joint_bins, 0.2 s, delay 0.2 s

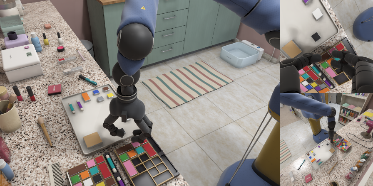R joints -41 125 31 117 -64 15 15, 651 -453 56, 2 0 -100, -60 80 -1, 26, tips 0 -25 159, 15 23 160, -15 23 160. Torso joints 537. Base. Camera 966 -56 667, -53 -56 -64, -73 69 0

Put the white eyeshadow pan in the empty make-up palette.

136 118 123 131 121 125 150 43 128 128 128 128 128 128 128 128 128 128 128 128 128
